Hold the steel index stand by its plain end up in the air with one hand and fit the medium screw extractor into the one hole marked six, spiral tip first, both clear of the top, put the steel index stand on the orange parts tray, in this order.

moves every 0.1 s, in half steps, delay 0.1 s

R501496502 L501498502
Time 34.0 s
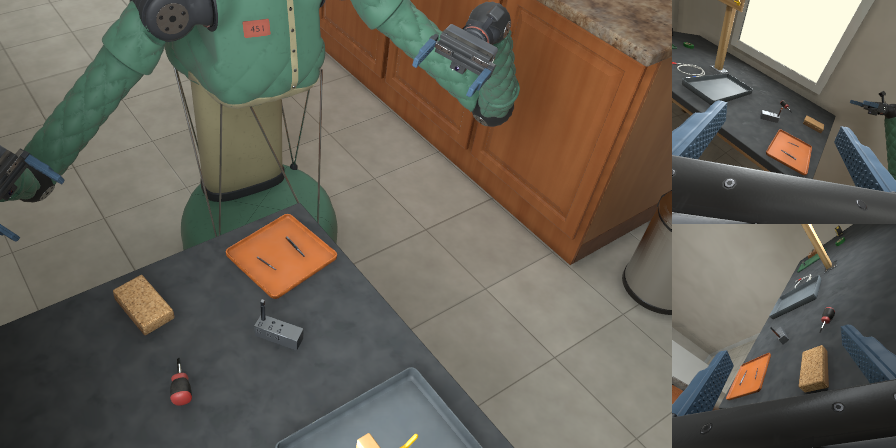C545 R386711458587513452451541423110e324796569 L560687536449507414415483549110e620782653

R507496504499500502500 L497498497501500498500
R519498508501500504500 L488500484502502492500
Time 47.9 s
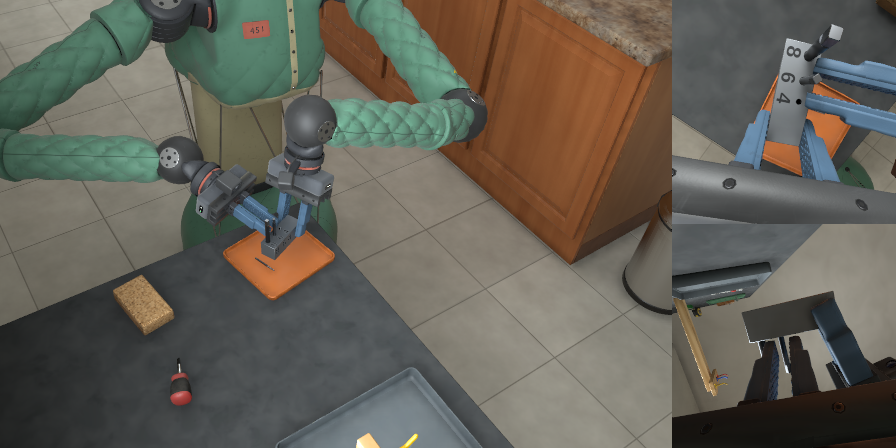C545 R483722465582523448554499584013e318728525 L492731472487596476414500551030e580728568

R450486542 L500492506498498501500
R437478557 L499496516498490501500e508490502
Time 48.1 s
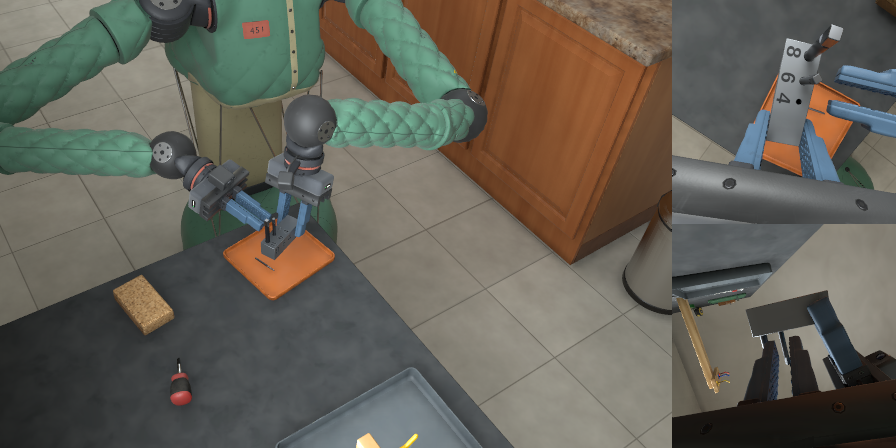C545 R478721469582523448554499584013e312724530 L492730472487596476414501551030e580728568

R429472571 L499502531499480502500e522480509
R425468578 L501512546498468501500e525494514
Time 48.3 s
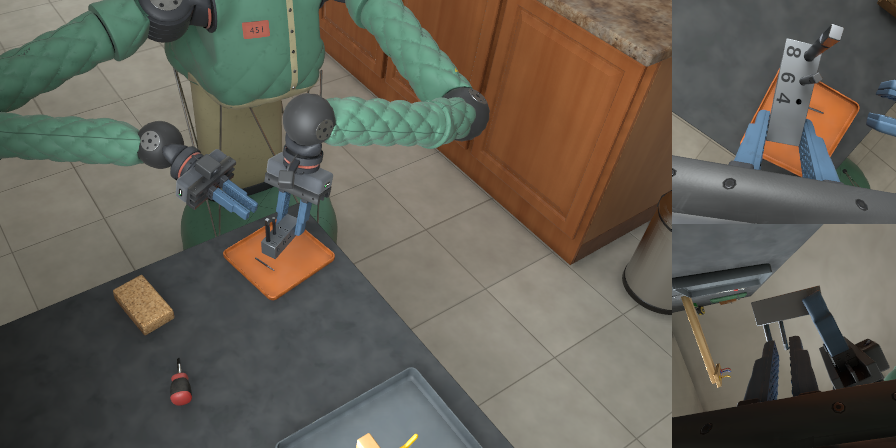C545 R471718475582523448554499584013e305717537 L492731474488596475411500545030e583726569

R424470580500500500500 L500524556497456503500
R433472572 L499538560497450503500e516524515
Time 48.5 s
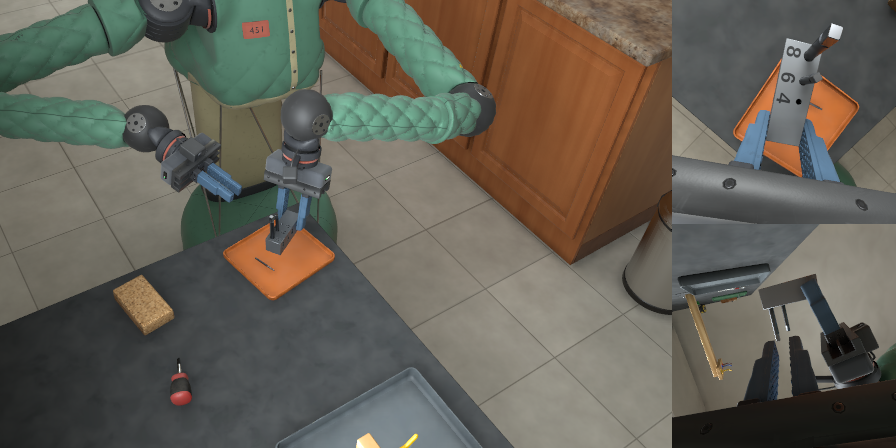C545 R463716483582522448554499584013e297708546 L492734480491596473405500531030e585728571

R443478558 L500546556499450502500e521506514
R461484541 L500556550499454502500e517510513
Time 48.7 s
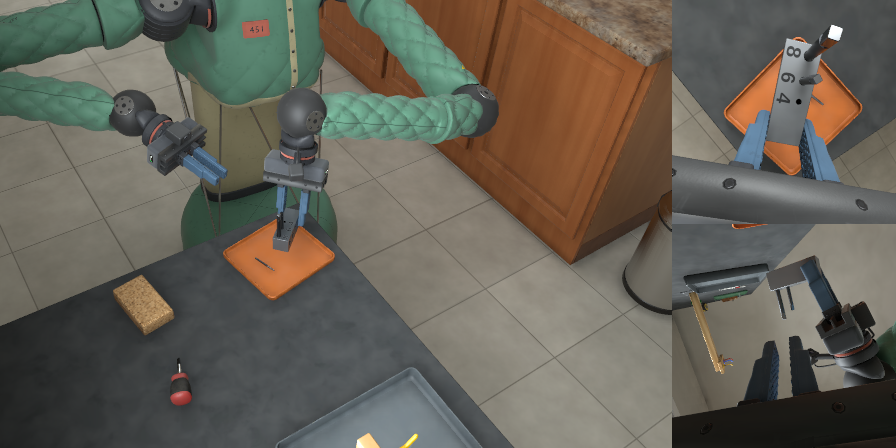C545 R457713489582522448554499584013e291700554 L491739486496596472401500513030e588729573

R473488527 L502562542498460501500e511528514
R489494516 L500554527498476501500e500534508
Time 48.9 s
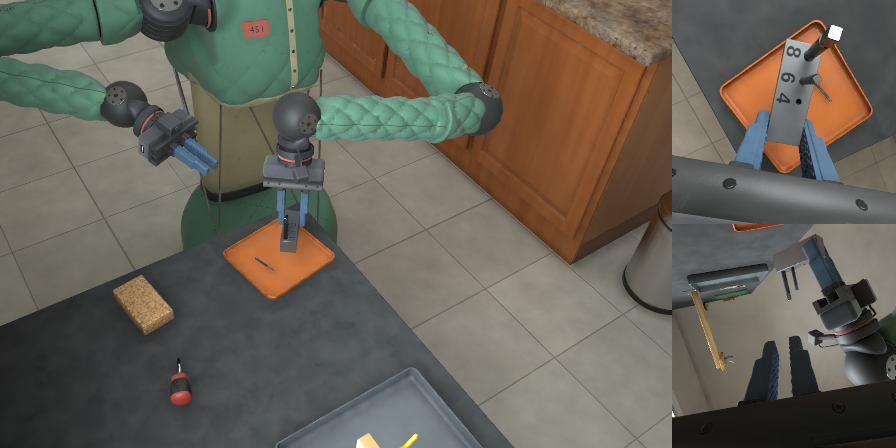C545 R454712492582522448554499584013e289696559 L492746490500596471400499498030e590731575

L500538515
L500514506499498502500
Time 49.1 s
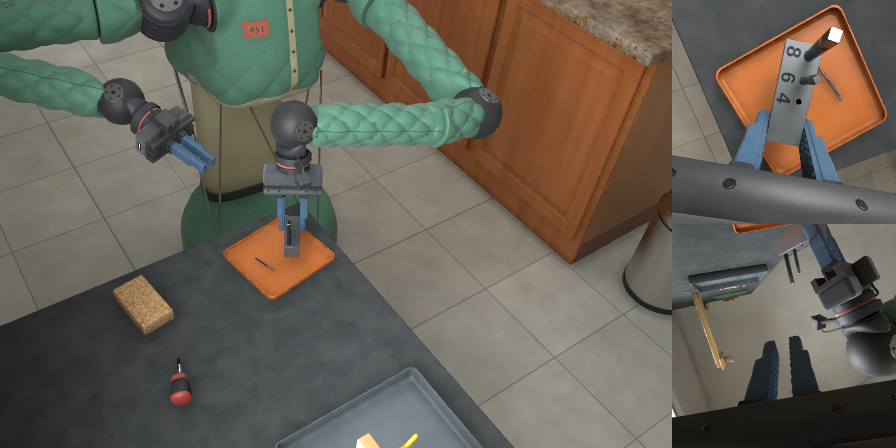C545 R453712493582523448554499584013e288695560 L491751491501596471400499494030e590734576

hold
hold
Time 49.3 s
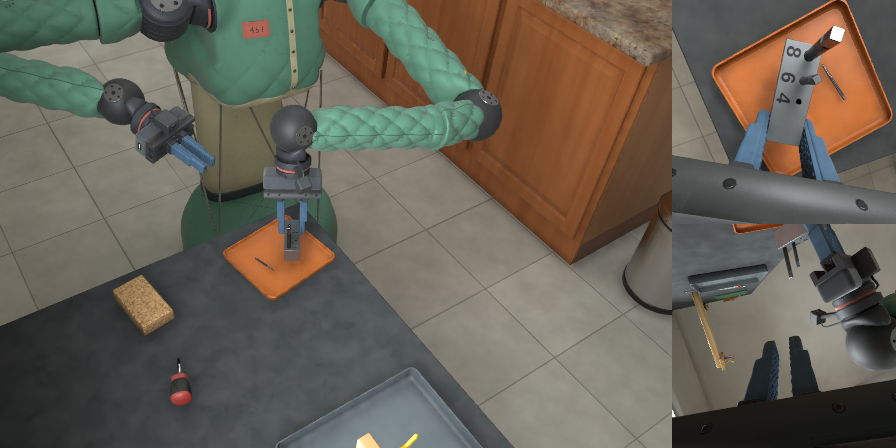C545 R453712493582523448554499584013e288695560 L491752491500596472400498494030e591735576

R499496504
L501496502
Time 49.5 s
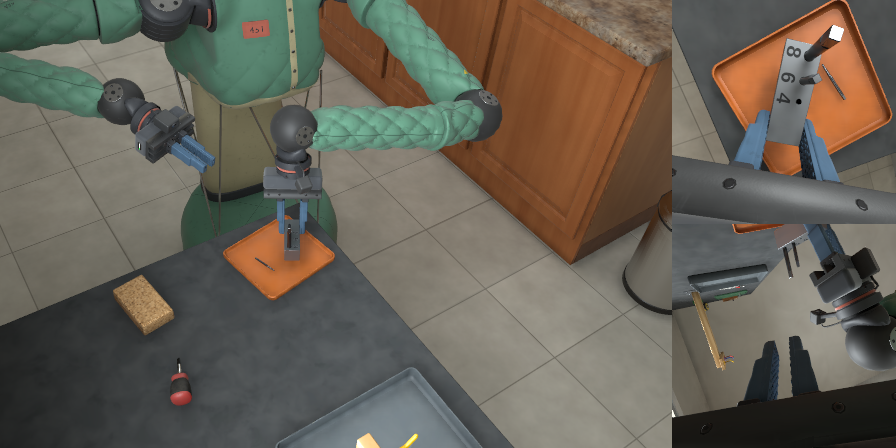C545 R453712493582523448554499584013e288695560 L491752492500596472400498494030e591735576

L499504502497498497500
L496514501
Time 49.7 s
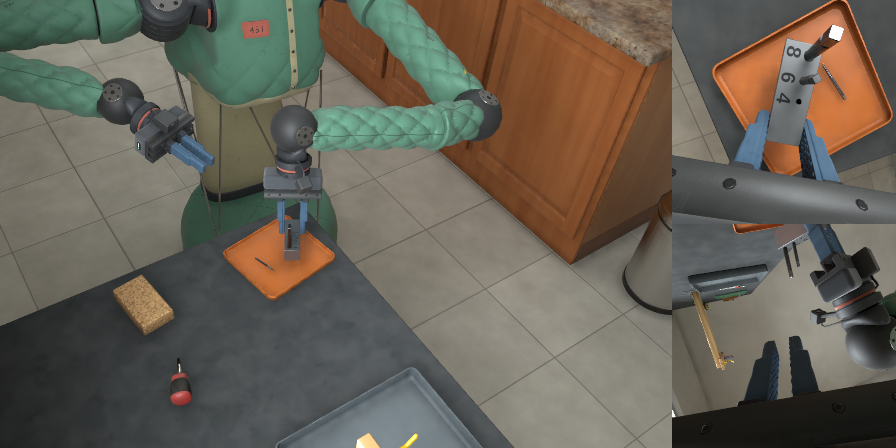C545 R453712493582523448554499584013e288695560 L491753491501596471400499493030e591735576

L494522498497496497500
L496524499
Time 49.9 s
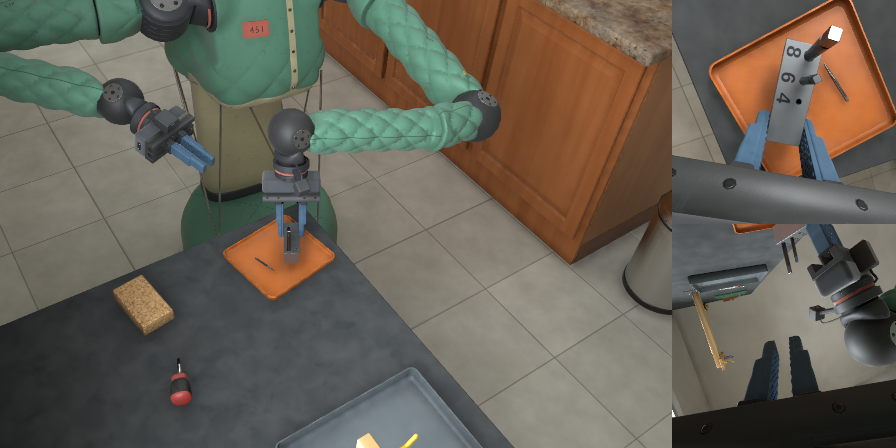C545 R453712493582523448554499584013e288695560 L491756491503596471400500492030e590736576

L498518501
L499510502
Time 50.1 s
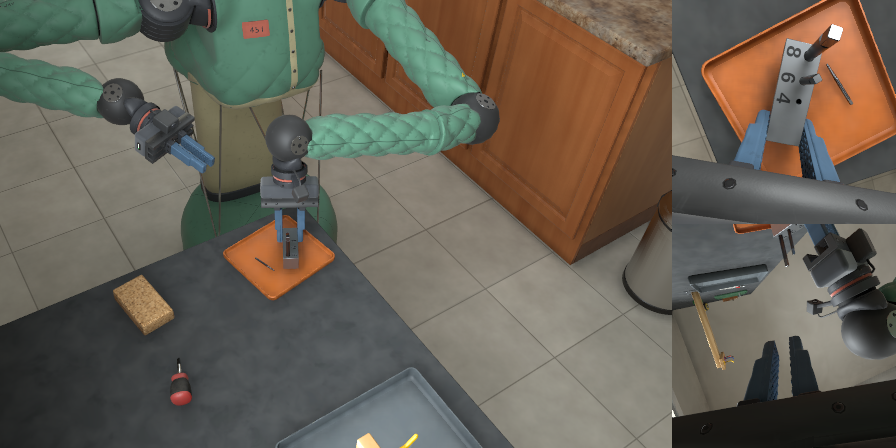C545 R453712493582523448554499584013e288695560 L490759491503596471400500491030e589737576

L501504502
L501502502
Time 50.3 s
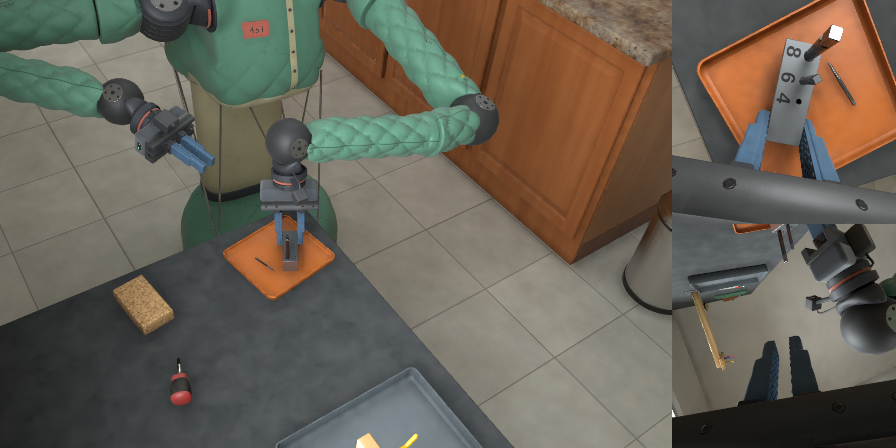C545 R453712493582523448554499584013e288695560 L490760491503596471400500491030e590738576

hold
hold
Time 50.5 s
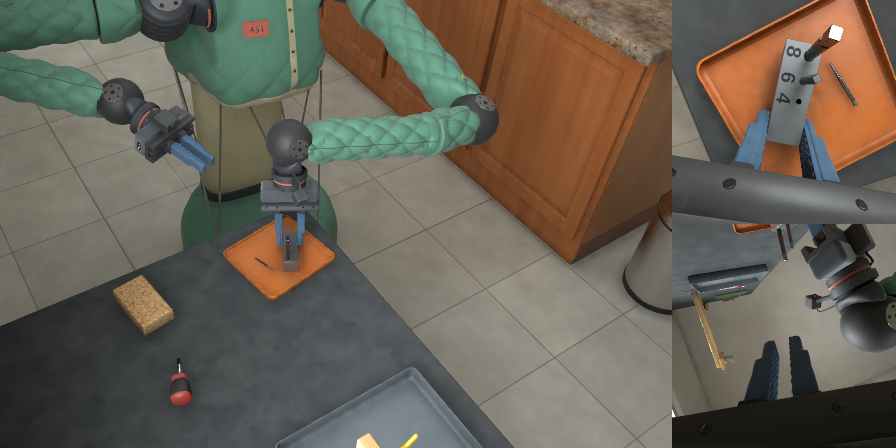C545 R453712493582523448554499584013e288695560 L490760491503596470400500491030e590738577

L499502502500500500516
hold
hold
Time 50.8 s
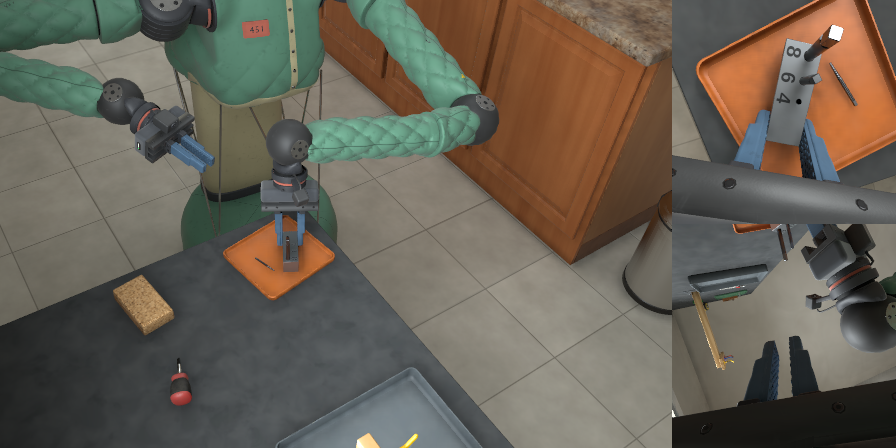C545 R453712493582523448554499584013e288695560 L490760491503596471400500491030e589738576

hold
R501496502 L501496502
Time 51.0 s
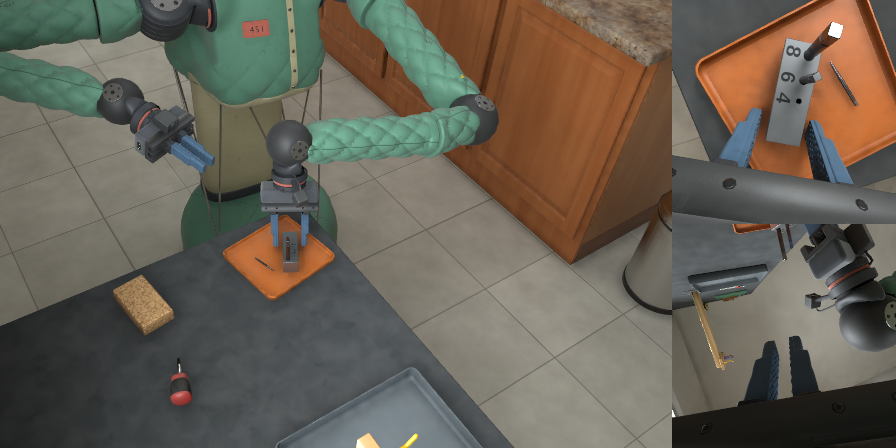C545 R453712493582523448554499584013e288695560 L490761491503596471400500491046e589738576

hold
L501488504
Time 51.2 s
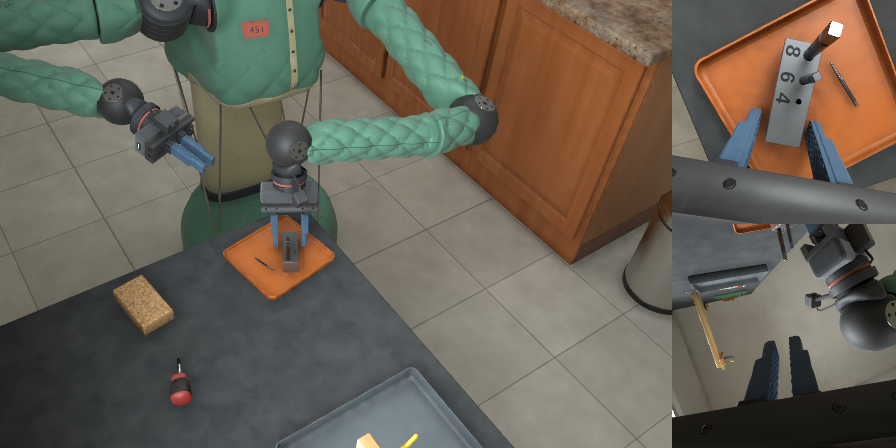C545 R453712493582523448554499584013e288695560 L490761491503596471400500491046e590738577

L501476504
L500454506
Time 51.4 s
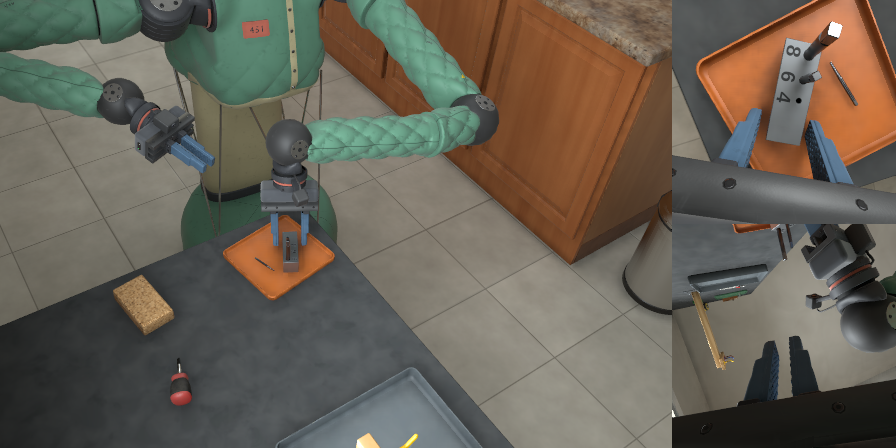C545 R453712493582523448554499584013e288695560 L490759491503596471400500491046e590737576

L500432508
L499408510500500500524e501432484
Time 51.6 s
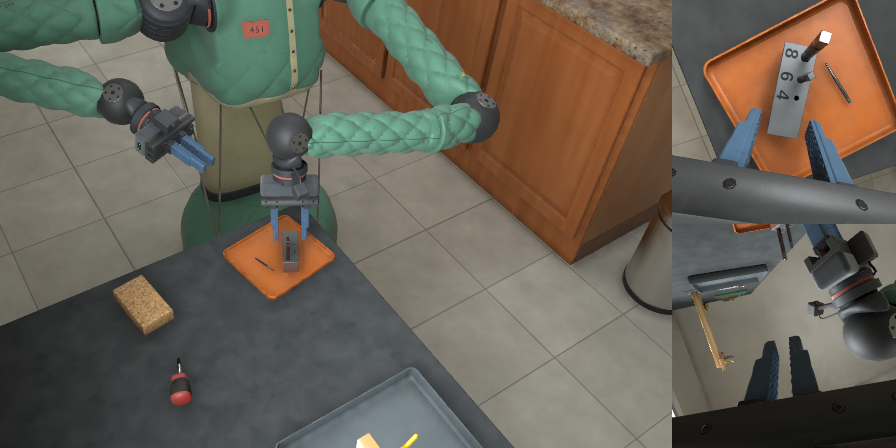C545 R453712493582523448554499584013e288695560 L490753492503596471400500491046e590734575

L499392510e505404483
L500388508e505390485
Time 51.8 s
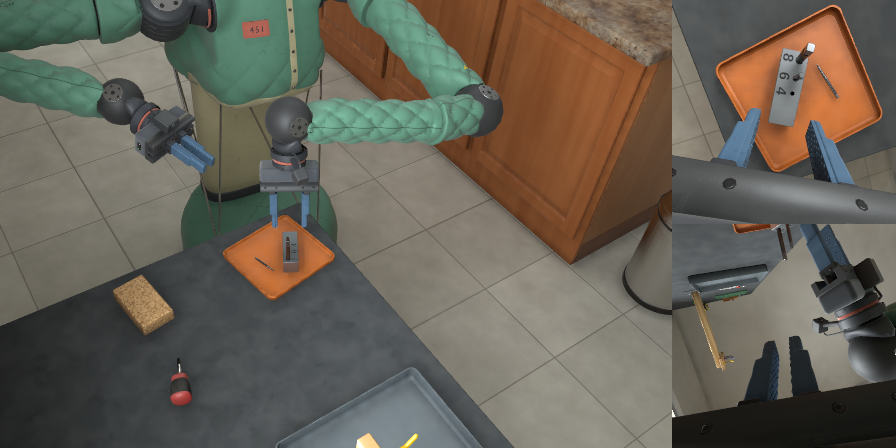C545 R453712493582523448554499584013e288695560 L490742492503596471400500491069e591724574

L500396508e501390488
L500416506e500420494
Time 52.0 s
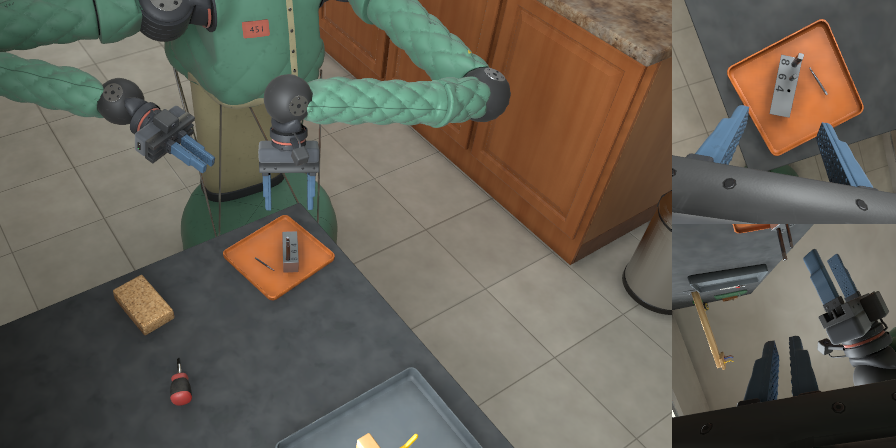C545 R453712493582522448554499584013e288695560 L490732493503596471400500491070e592713573

L500438506
L501466504
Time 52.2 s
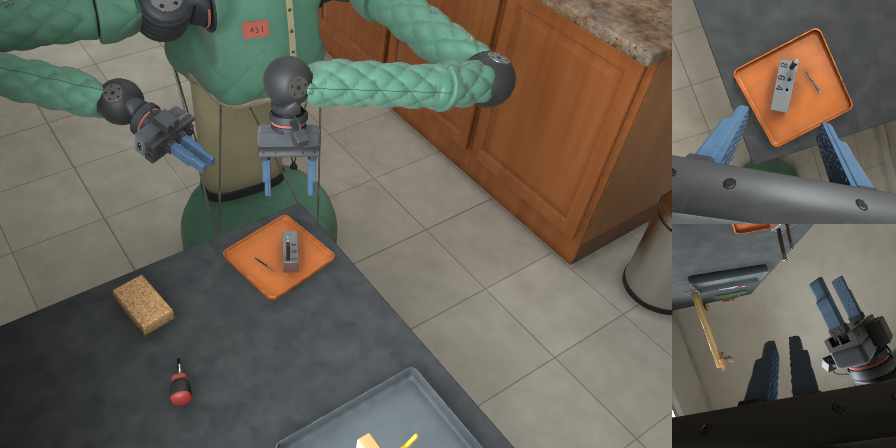C545 R453712493582522448554499584013e288694560 L490725493503596471400500491070e592707573

L501484504
L501492502
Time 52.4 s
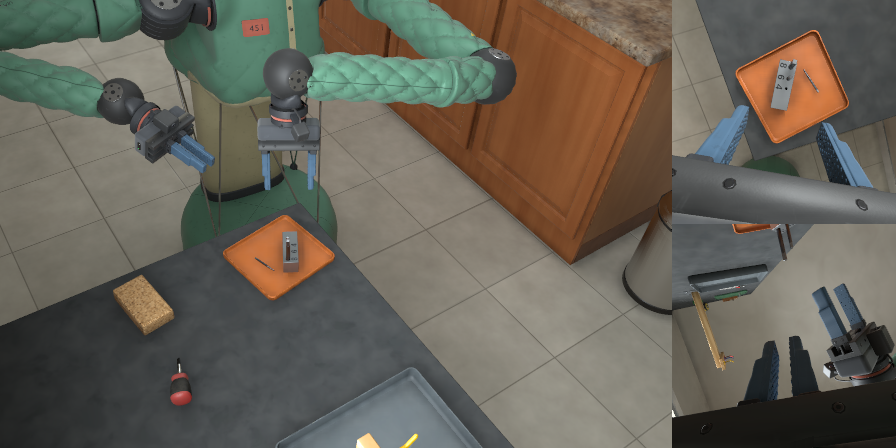C545 R453712493582523448554499584013e288694560 L490724493503596471400500491070e592706573

hold
R501496504
hold
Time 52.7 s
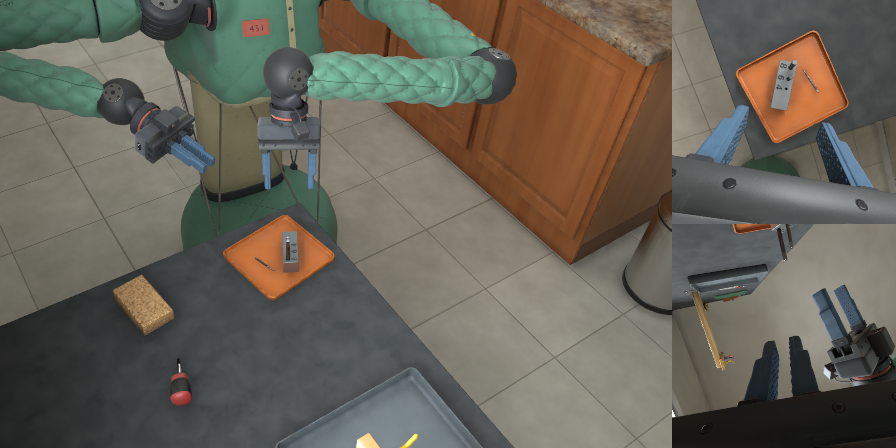C545 R453712493582523448554499584013e288694560 L490724493503596471400500491070e592706573

hold
L499498504
hold
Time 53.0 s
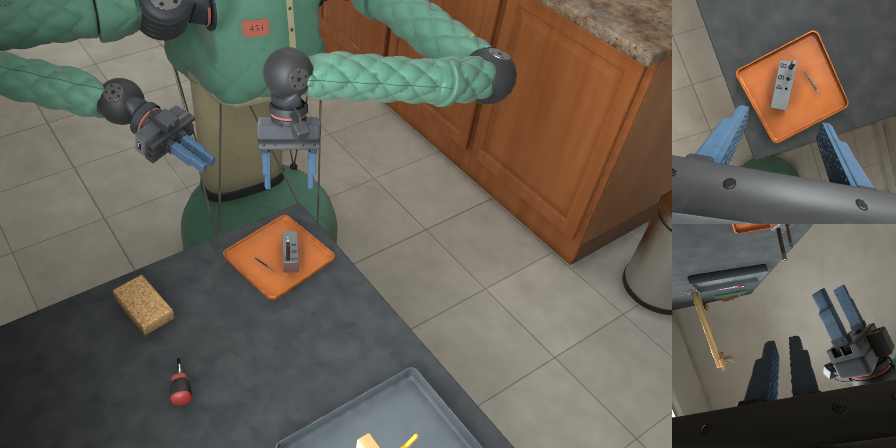C545 R453712493582523448554499584013e288694560 L490724493503596471400500491070e592706573

hold
hold
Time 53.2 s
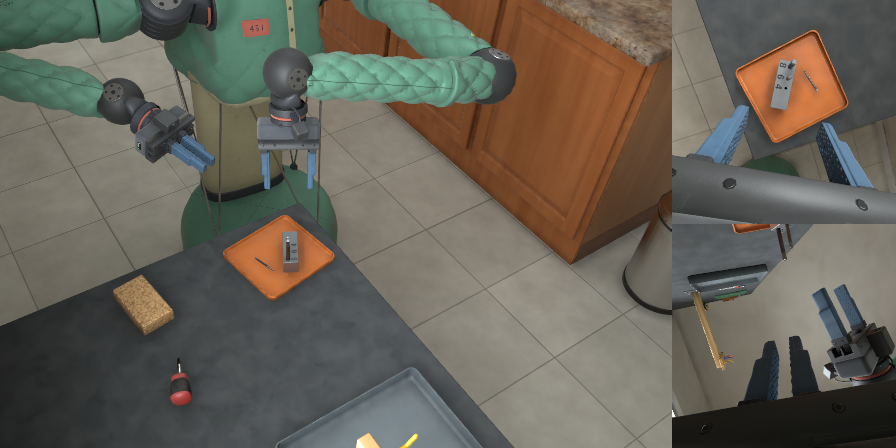C545 R453712493582523448554499584013e288694560 L490724494503596471400500491070e592706573

hold
hold
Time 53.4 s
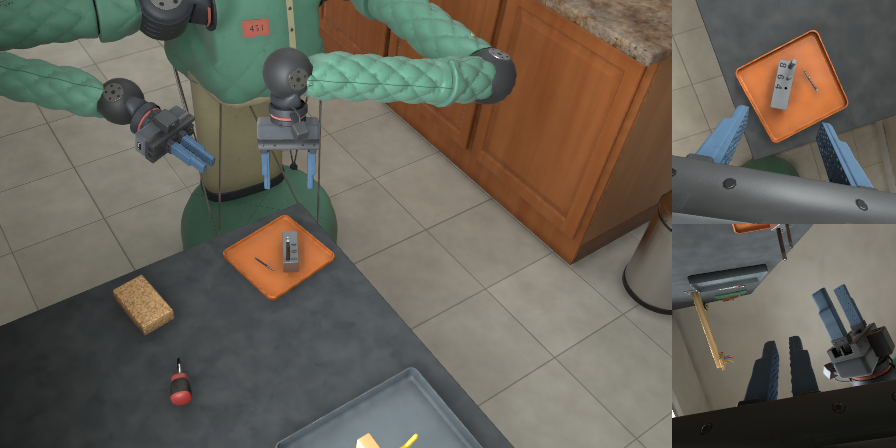C545 R453712493582523448554499584013e288694560 L490724494503596471400500491070e592706573

hold
hold
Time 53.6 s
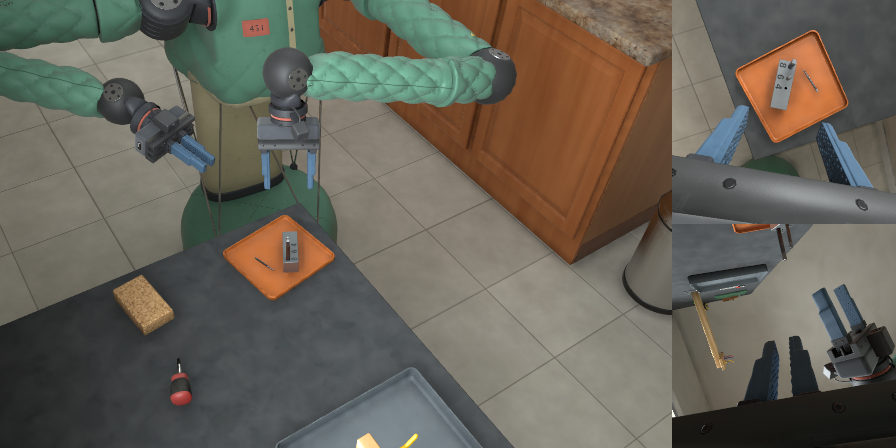C545 R453712493582523448554499584013e288694560 L490724494503596471400500491070e592706573

hold
hold
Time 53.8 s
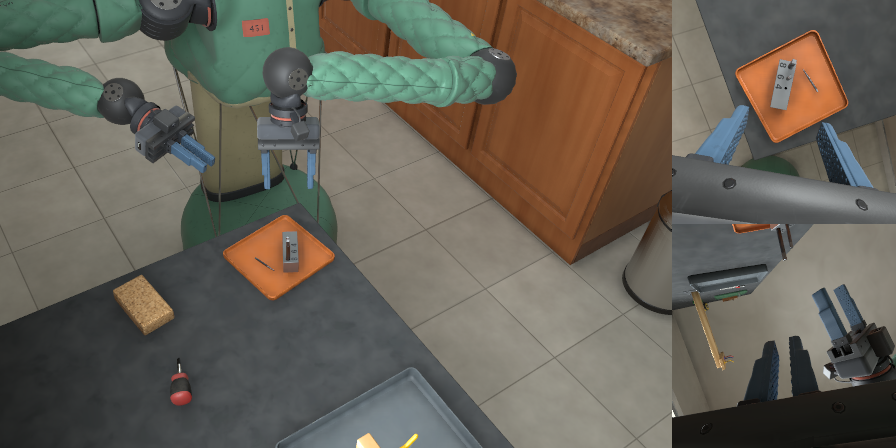C545 R453712493582523448554499584013e288694560 L490724494503596471400500491070e592706573

done
